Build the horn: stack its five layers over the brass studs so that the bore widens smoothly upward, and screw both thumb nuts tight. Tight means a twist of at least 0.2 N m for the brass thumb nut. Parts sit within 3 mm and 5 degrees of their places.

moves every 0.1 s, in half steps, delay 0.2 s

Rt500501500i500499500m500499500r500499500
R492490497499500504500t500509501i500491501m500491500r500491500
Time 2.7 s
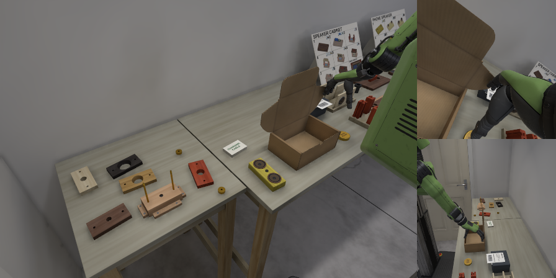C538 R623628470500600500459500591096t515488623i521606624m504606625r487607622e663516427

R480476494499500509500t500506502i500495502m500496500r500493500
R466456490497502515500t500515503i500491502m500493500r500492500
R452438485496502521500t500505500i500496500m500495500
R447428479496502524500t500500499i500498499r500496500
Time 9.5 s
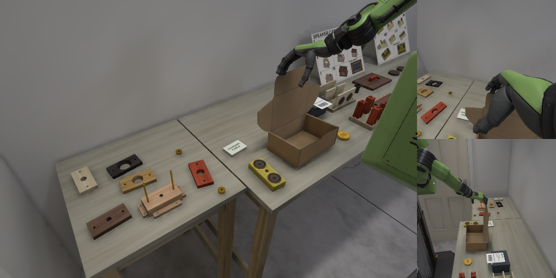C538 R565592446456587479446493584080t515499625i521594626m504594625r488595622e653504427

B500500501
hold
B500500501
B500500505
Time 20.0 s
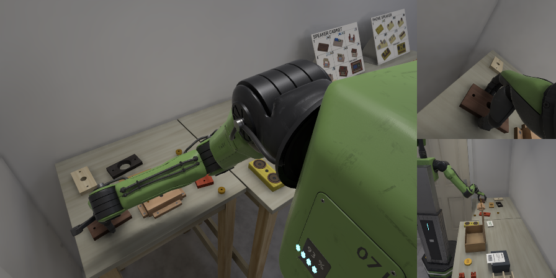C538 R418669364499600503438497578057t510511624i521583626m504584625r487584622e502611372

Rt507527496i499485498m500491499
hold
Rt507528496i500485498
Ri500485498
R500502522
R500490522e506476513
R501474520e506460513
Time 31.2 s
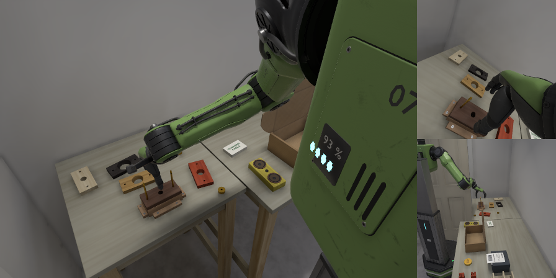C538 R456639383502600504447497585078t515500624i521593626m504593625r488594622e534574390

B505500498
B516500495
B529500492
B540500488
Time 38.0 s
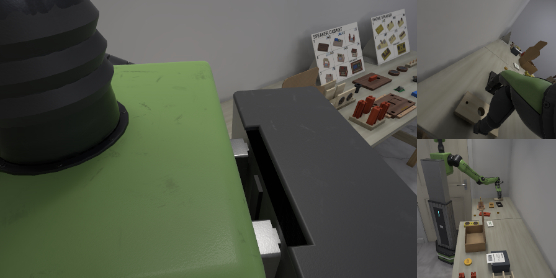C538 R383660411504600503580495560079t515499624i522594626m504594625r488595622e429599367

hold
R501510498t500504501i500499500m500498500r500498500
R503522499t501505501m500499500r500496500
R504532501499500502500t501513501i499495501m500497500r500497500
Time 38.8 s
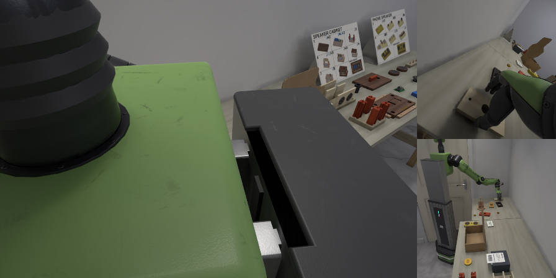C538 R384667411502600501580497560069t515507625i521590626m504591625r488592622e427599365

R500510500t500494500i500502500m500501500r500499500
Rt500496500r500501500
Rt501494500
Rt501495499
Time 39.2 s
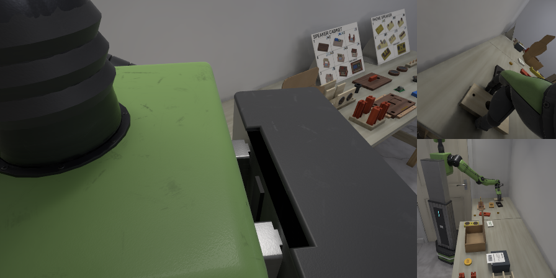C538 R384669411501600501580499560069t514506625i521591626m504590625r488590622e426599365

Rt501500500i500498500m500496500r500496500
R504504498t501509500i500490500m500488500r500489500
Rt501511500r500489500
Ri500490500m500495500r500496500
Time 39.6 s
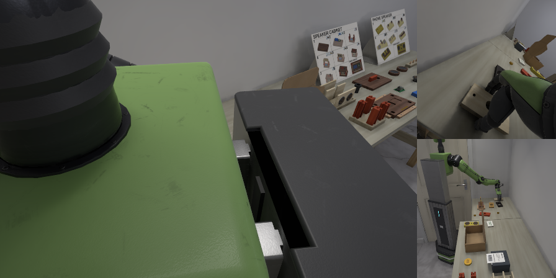C538 R383669411501600501580499560067t515505625i521588626m504587625r488587622e426599365

Rt500503500i500496500m500502500r500496500
Rt500503500i500499500m500498500r500495500
Rt501513499i500494499m500494499
Rt502524497i500489498m500491498r500497499
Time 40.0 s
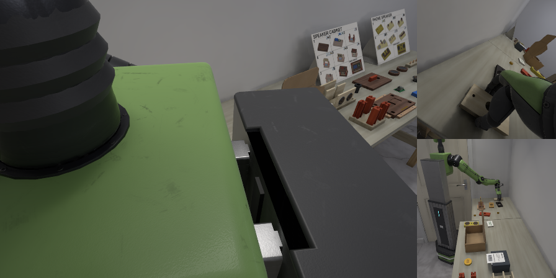C538 R383669411501600501580499560058t515508625i521581626m504582625r488580622e426599365

Rt502528496i500487498r500497499
Rt502529495i500486498m500492499r500496499
Rm500491499r500497500
hold
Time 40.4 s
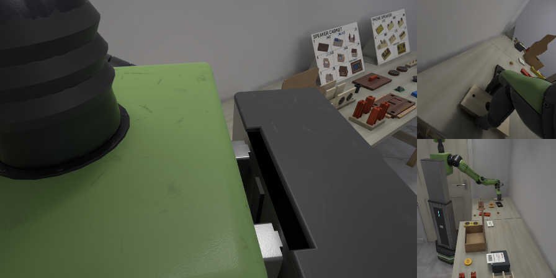C538 R383669410500600501580499560054t515509624i521579625m504579625r487579622e426599365

hold
Rt501527496
R507494500t501526496i499488498m500492498e504494501
R506480502t501525497m500493499e504478501
R503462499t501524497i500489499e503466502
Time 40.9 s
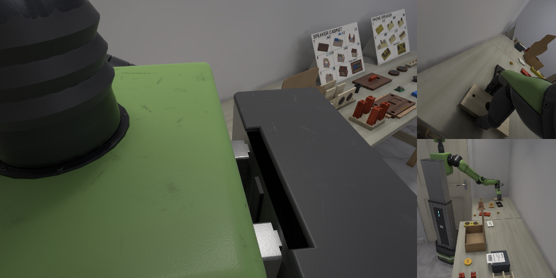C538 R383669410501600501580499560054t515509624i521579625m504579625r487579622e427599365

R503448499t500523497e505460503
R503446499e503458502
R501452498e502456501
R500454500t500522497e500456500
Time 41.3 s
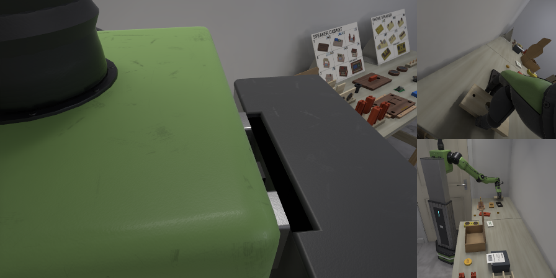C538 R384659411502600501580498560054t515510624i521579625m504579626r487579622e427590365

R500456500e500456500
R502456501e500458500
R501464498e498458499
R501476498e498466496
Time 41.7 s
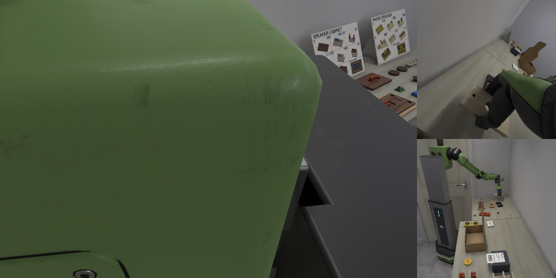C538 R384649411502600501580498560054t515510624i521579625m504579626r487579622e427580365

hold
hold
hold
hold
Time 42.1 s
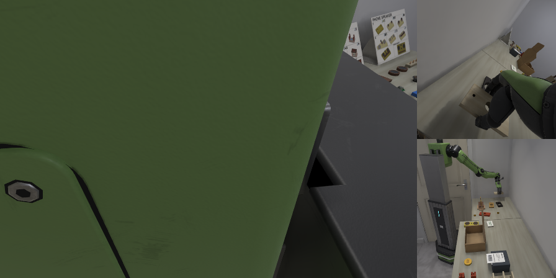C538 R384646410501600501580498560054t515510624i521579625m504579626r487579622e427576365

hold
R504498498502496501500
R507498497503492499500
R513498494503484499500
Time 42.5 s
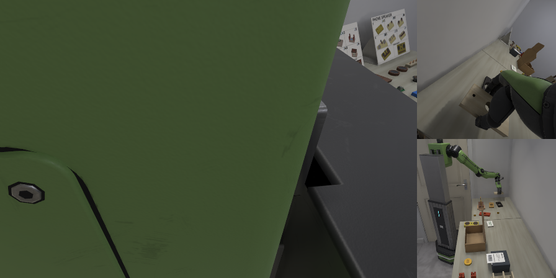C538 R384646410501600501579498561054t515510624i521579625m504579626r487579622e428577365

R519498493506478499500
R528498490507474500500t499522497r501497499
R533498486506468502500
R535496483506466502500
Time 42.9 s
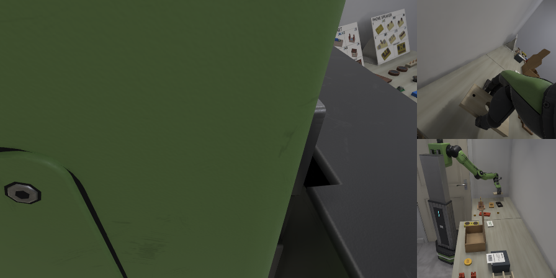C538 R388646409501600506569495572054t515510624i521579625m504579626r487579622e439582367

R538494482506466502500
R538494482506466502500
R538492482504466501500
R539490480503466502500
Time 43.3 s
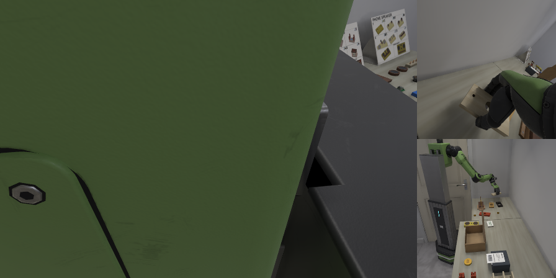C538 R397645406498599511548492588054t515510624i521579625m504579626r488579621e458584372

R539488480503466502500
R542488480503466502500
R542486480502466501500
R542484480502466501500
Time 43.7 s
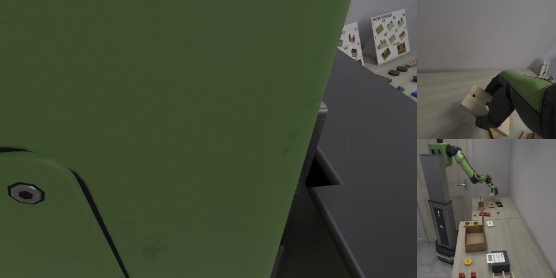C538 R405642402493599513523489597054t515510624i521579625m504579626r488579621e475579378

R542482480500466500500
R540482479500464500500
R540482479498464499500
R540480479498466496500
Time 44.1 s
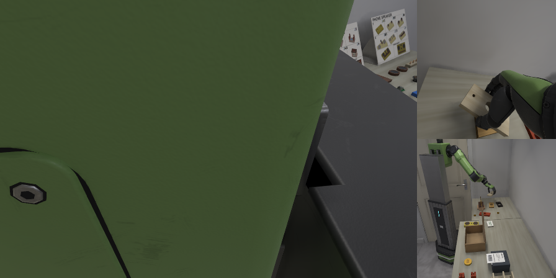C538 R415638397489599511496488599054t515510624i521579625m504579626r488579621e487567388

R537480477496466495500
R534482474496466492500
R531482475495468489500
R526488479495476489500
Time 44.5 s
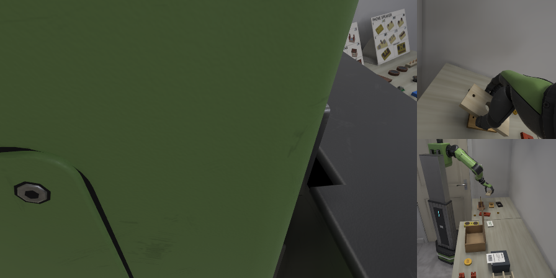C538 R423633393491599506470491595054t515510624i521579626m504579626r488579621e487546399

R519494482497484491500
R512498489499492494500
hold
R504500498498500499500
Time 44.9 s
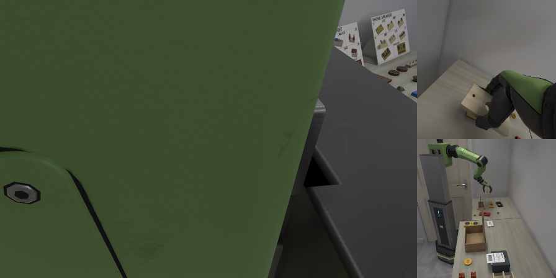C538 R427631389496600503457495590054t515510624i521579626m504579626r488579621e478534403

hold
hold
hold
R500500500500500500500
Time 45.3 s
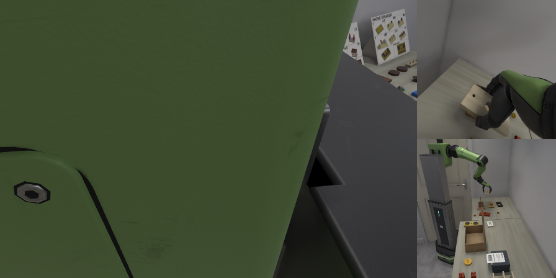C538 R427631389496600502457496590054t515510624i521579626m504579626r488579621e477534404

B497500502
B487500507
B472500516
B459499524
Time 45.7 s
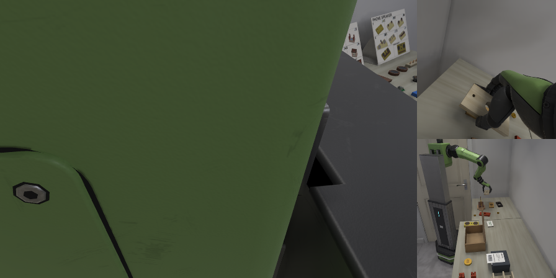C538 R428632388496600502456496590054t515510624i521579626m504579626r488579621e479534404

R510496499 B450499529
B444498531
B441498533
B443498531
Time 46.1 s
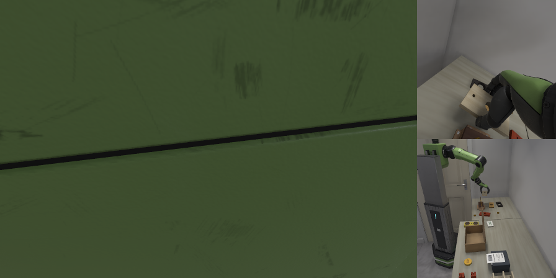C538 R441631385496600502449496586054t515510624i521579626m504579626r488579621e490534405

B449499528
B459499523
B471499517
B485500508
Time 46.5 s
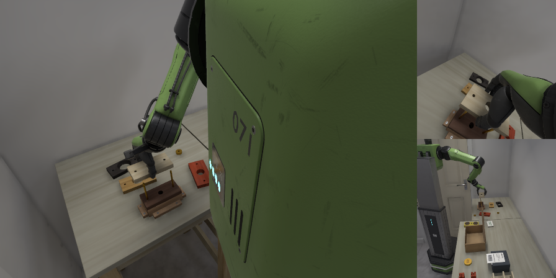C538 R454631384495600502441496581054t515510624i521579626m504579626r488579621e501534407

R494502498
hold
hold
hold
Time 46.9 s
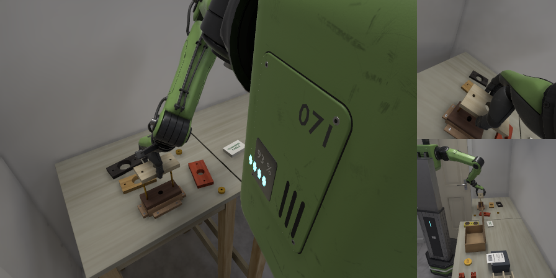C538 R456631384496600502440496580054t515510624i521579626m504579626r488579621e502534408

hold
hold
Rm501492498r500498500
hold
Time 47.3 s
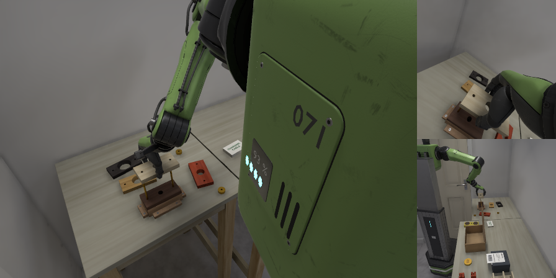C538 R456631384495600502440496580054t515510624i521579626m504579626r488579621e502534408

hold
R500500500
R501508503500502500500
R499520502501504498500
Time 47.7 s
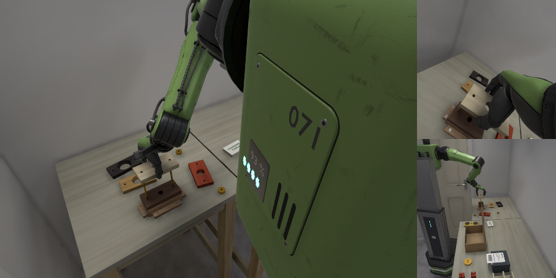C538 R456631384496600502440496580054t515510624i521579626m505579625r488579622e502534408

R498522496499502497500t501523497i499489498
R497518493
R498510496
hold
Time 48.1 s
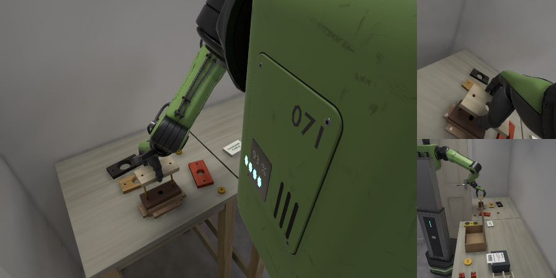C538 R456636383497600501441497581054t515510624i521579625m505579625r488579622e513545405

R500498500500500500500
hold
R501500498
hold
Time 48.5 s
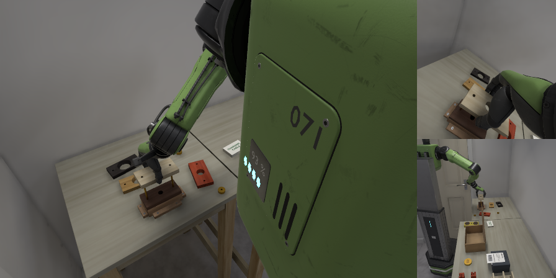C538 R455636383497600501441497581054t515510624i521579625m505579625r488579622e514545405

hold
hold
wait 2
R498500499
hold
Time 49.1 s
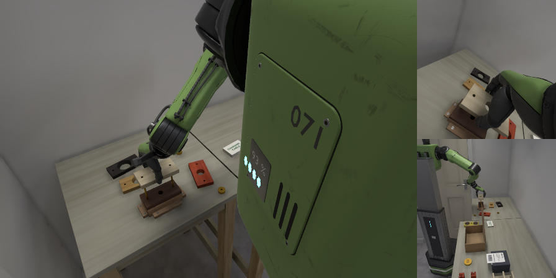C538 R455636383497600501442498581054t515510624i521579625m505579625r488579622e514546405

hold
hold
R500504500501502498500
R500508500504502498500
R501508498502500497500t501524497i500488499m500491498r500497500
